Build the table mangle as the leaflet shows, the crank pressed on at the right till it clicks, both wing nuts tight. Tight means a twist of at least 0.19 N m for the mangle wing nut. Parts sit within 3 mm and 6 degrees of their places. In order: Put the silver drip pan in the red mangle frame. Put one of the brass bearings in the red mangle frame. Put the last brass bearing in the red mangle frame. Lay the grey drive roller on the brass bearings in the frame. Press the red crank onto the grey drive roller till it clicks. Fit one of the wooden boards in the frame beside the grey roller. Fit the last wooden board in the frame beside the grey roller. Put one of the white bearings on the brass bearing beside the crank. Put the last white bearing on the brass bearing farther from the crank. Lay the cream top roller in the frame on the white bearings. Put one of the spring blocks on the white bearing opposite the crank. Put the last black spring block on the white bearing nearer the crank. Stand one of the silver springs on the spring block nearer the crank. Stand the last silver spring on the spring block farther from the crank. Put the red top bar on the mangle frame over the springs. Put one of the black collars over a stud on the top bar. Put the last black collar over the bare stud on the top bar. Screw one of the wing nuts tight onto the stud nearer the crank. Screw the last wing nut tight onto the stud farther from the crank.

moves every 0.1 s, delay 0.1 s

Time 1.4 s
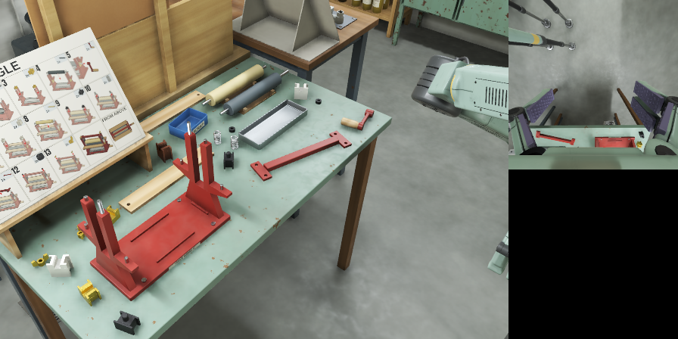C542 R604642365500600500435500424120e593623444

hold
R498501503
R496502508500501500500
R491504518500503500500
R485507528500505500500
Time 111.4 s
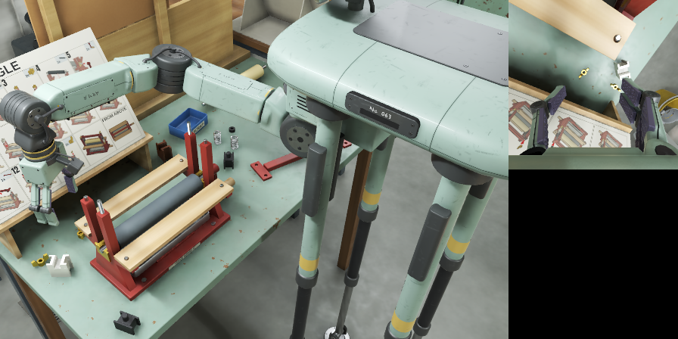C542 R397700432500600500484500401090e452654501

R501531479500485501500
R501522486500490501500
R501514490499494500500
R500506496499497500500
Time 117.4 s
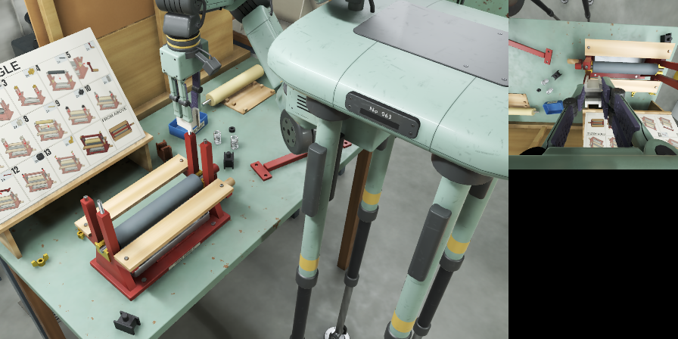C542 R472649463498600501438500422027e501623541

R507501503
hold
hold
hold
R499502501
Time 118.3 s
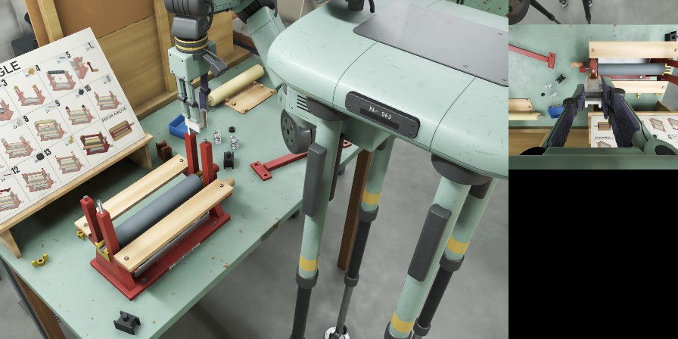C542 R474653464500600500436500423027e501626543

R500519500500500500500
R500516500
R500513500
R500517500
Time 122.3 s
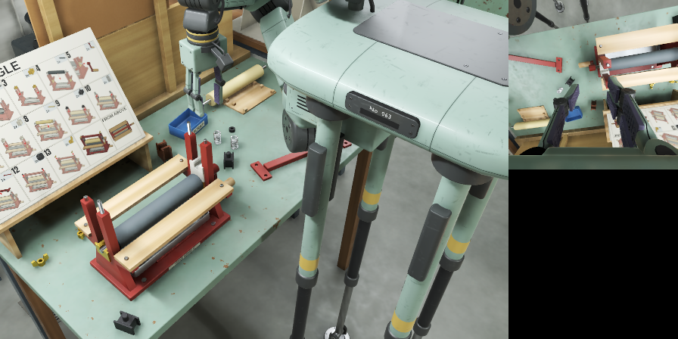C542 R480654476499600499420499440048e517630550

R519516534501519499500e555512513
R519516534501519499500e566505505
R519516534501519500500e572501498
R519516534500520500500e568505494
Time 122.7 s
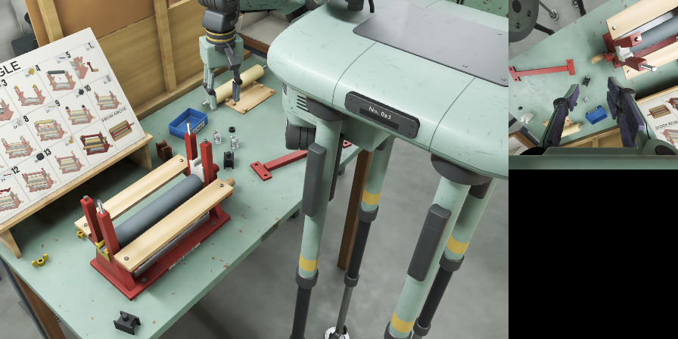C542 R488661491500600500406500465048e544633554

R519516534500519500500e564505488
R519517533500519500500e561506484
R519516533501519500500e558504479
R519516534501519500500e553504476
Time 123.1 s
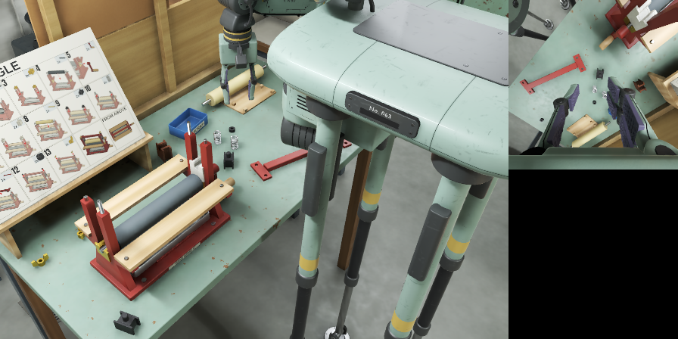C542 R496668505500600499400500493048e570636548

R519516535501520500500e550501471
R520517535500520500500e543505473
R519516533500519500500e534509478
R519516534501519500500e532502474
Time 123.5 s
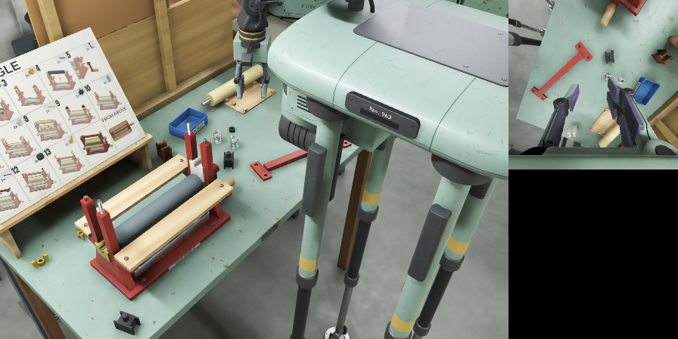C542 R504675520500600499402500522048e589639538

R519516534501519499500e528497473
R519516534501520499500e524502478
R519517535501520500500e519508483
R519517535501519500500e516508485
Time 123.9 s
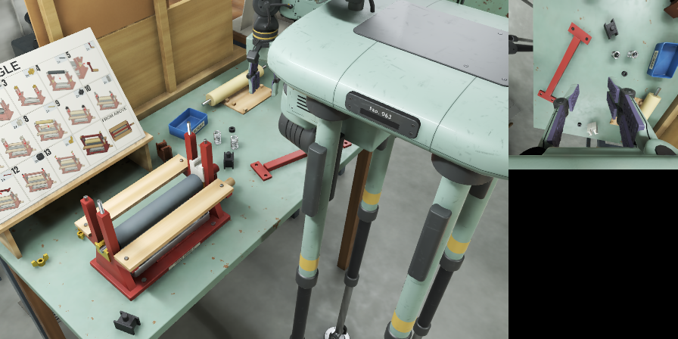C542 R512682535500600499413500549048e600640528

R519516534501519500500
R518516534501519500500
R518516535501520500500
R518516535501519500500
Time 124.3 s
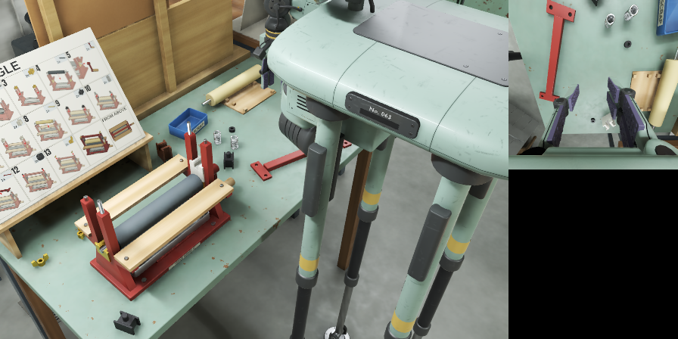C542 R520689549500600499430500571048e605644524

R519516535501519500500
R519516535501519500500
R519517535501520499500
R518517535501520499500
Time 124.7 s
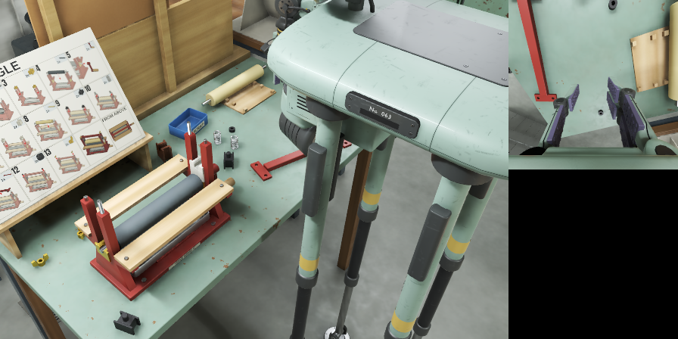C542 R528696564500600499453501588048e607647522

R517516534501519500500
R518516534501519500500
R519516535501520500500
R518516535501519500500
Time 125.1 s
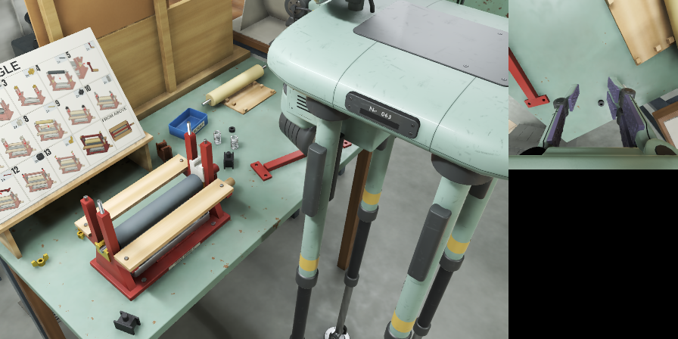C542 R536704579500600499480501598048e607649524

R517516534501519500500
R515515531500517500500
R513513527501515500500
R510509519501511499500
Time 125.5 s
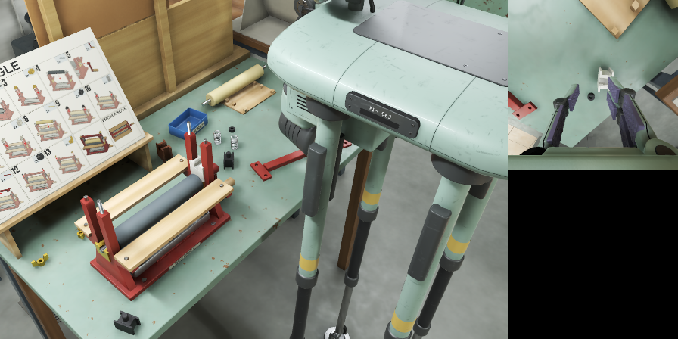C542 R543710592500600499506501600048e605652527

R505505511501506499500
R502502506501503500500
hold
R500499500500500500500
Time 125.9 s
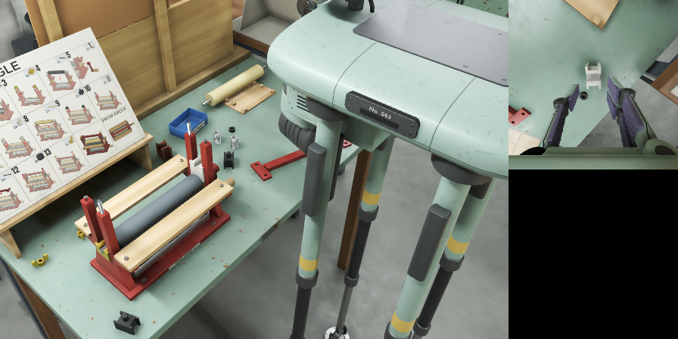C542 R544711595500600500512500599048e604653528

hold
R499501500
R497506500500498500500
R495511501500496500500
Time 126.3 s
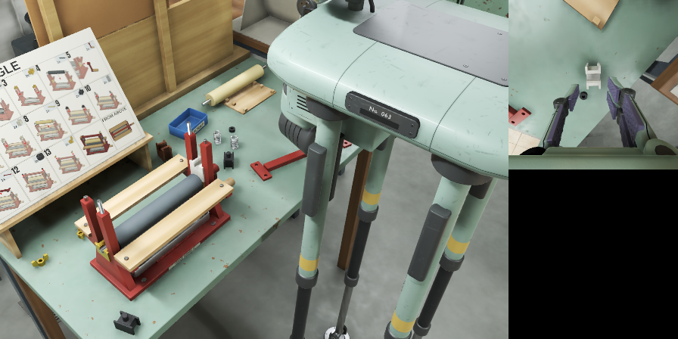C542 R544712595500600500511500599048e604653528

R496518501
R498522500500498500500
R499518500
R499511500
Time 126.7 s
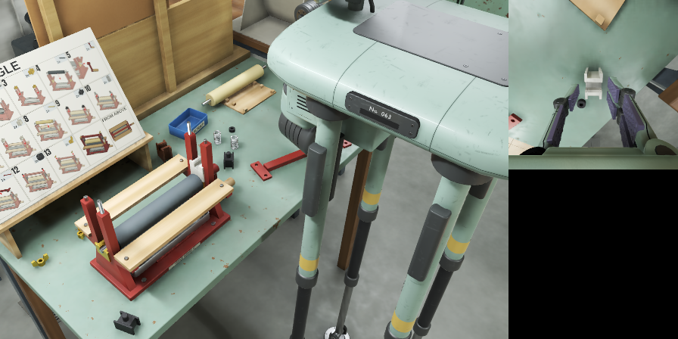C542 R543720595500600499507501600048e604657529

hold
hold
hold
R500500500500500500460
R500500500500500500460
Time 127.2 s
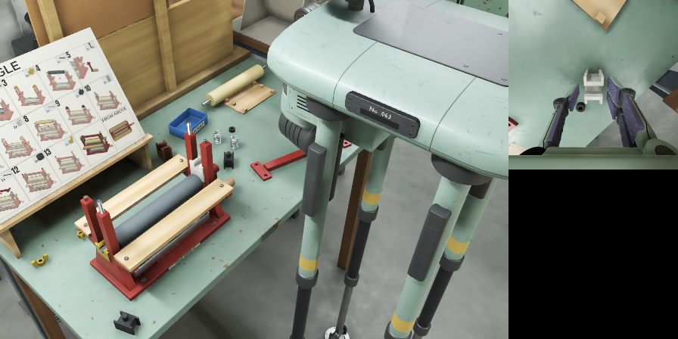C542 R543721595500600500507500600048e604658529

R500500500500500500460
R500500500500500500460
R500500500500500500466
hold
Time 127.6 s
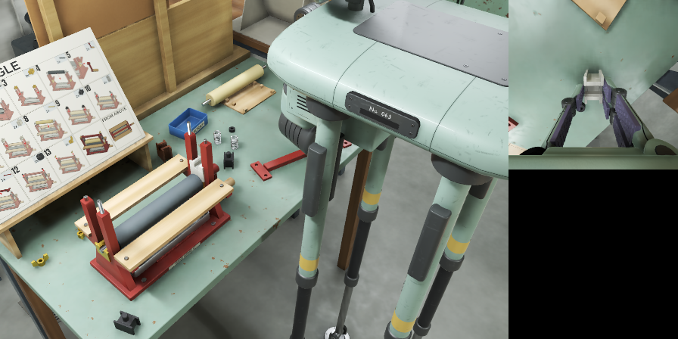C542 R542721595500600500507500600027e604658529

hold
hold
hold
hold
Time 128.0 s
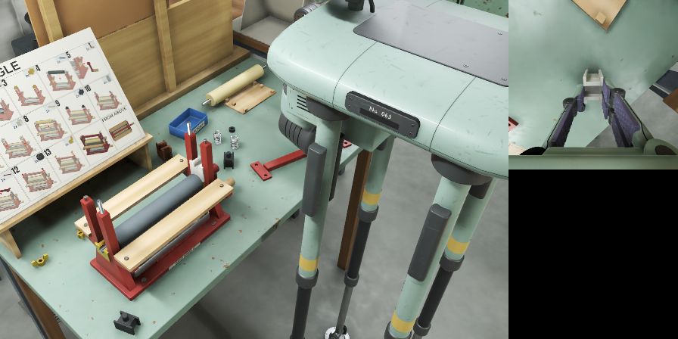C542 R542721595500600500507500600027e604658529

R500491500
R499482499
R495478494500497500500
R488479487500494500500
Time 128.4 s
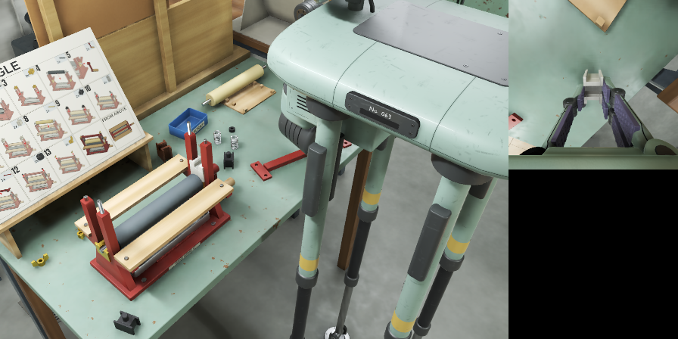C542 R542715594500600500506500600027e604655529

R479481478500490500500
R471484471500487500500
R467484466500484500500
R464483463499483500500
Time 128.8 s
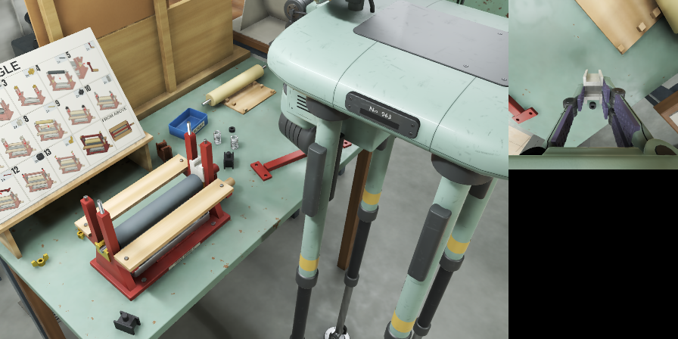C542 R531708583500600501487499599027e603650528

R464483462499483500500
R462483461499482500500
R462482461499482501500
R463482462499483501500
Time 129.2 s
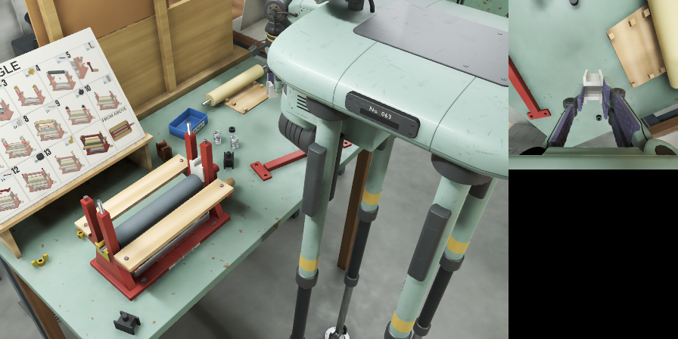C542 R515700566500600501462500592027e599646532

R463482463499483500500
R463482462499483500500
R462482461499482500500
R463483462499482501500
